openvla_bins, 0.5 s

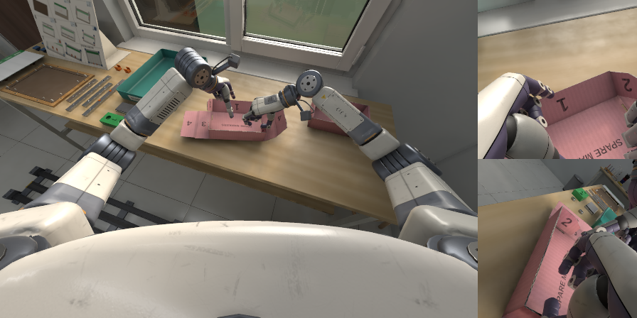R 59 -122 610, -24 47 85, -97 -12 -21, 20, tips 19 21 105, 17 69 107, 6 44 74, -10 40 66, -21 39 60. L -25 -204 614, 37 57 73, -4 80 -60, 72, tips 15 12 123, 15 -105 124, 6 -44 75, -10 -40 66, -22 -39 59. Base. Head 0 60. Camera 517, 0 -50 -87

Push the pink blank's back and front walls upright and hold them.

128 128 128 128 128 128 66 128 128 128 128 128 128 128 128 128 128 128 128 128 128 128 128 128 128 128 128 128 255 129 147 115 133 110 116 127 63 155 125 57 160 119 65 152 128 128 128 128 128
